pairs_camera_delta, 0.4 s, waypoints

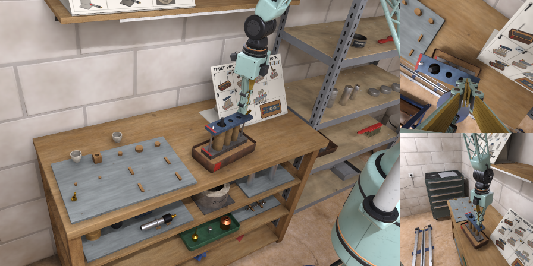R 172 -98 1413, -10 80 59, 55 -45 70, 0. Camera 947, 11 -80 -59

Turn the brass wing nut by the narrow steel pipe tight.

position x=+5 y=-23 z=+32 rotation rx=+0.1 ry=-0.3 rz=+0.3
